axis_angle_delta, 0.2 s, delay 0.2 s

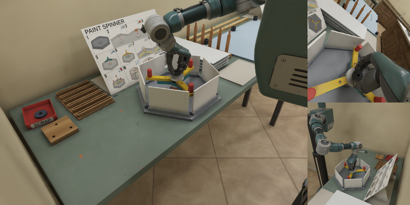R 449 -297 104, 0 2 -100, -34 -94 -2, 26, tips 13 26 124, 24 65 125, 6 69 125, -10 43 56, -22 42 50. Base. Camera 69 386 529, 47 -64 -60, -82 -56 -5

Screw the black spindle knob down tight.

position: -0.2 -0.1 0.0; rotation: -0.20 0.13 -0.97 3.9; gripper: 1.1; thumb: 0.4 2.3 -0.7; index: -0.1 -0.8 -0.2; middle: 0.0 -1.0 -0.4; ring: 0.0 0.0 0.0; little: 0.1 0.0 0.0
base: 0.0 0.0 0.0
